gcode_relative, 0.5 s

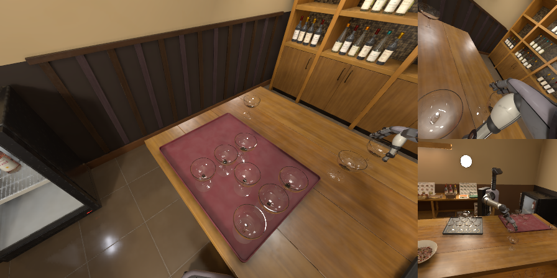R 561 -519 1083, 4 18 -98, 97 -23 0, 81, tips 12 -18 99, 17 96 101, 3 98 101, -11 99 97. Base. Camera 130 7 1499, 68 9 -72, 13 -99 0

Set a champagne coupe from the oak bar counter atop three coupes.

G91 G1 X15.9 Y-22.5 Z1.9 A8.5 B-2.5 C-18.9 S80.6
